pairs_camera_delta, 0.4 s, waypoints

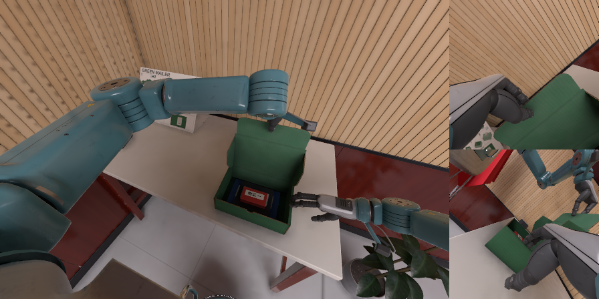R 262 203 538, -44 46 77, -81 -58 -12, 80, tips 15 -1 124, 21 95 126, 4 94 125. L 143 -71 490, 9 53 85, -35 81 -46, 1, tips 15 -37 125, 21 -53 126, 4 -53 126. Base. Head 22 44. Camera 1364, 0 -72 -69

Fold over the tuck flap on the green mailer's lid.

R: position x=+1 y=+8 z=+7 rotation rx=-1.0 ry=+1.5 rz=-1.2 grip=-15 thumb thumb_x=+0 thumb_y=+0 thumb_z=+0 index index_x=+1 index_y=-9 index_z=+1 middle middle_x=-1 middle_y=-6 middle_z=+0 | L: position x=-3 y=+8 z=-4 rotation rx=+5.8 ry=+1.6 rz=-1.7 grip=-1 thumb thumb_x=+1 thumb_y=-13 thumb_z=-5 index index_x=-1 index_y=+7 index_z=-3 middle middle_x=+0 middle_y=+4 middle_z=-2 | base forward=+0 left=+0 turn_left=+0.0 | head pan=-0.1 tilt=+0.0
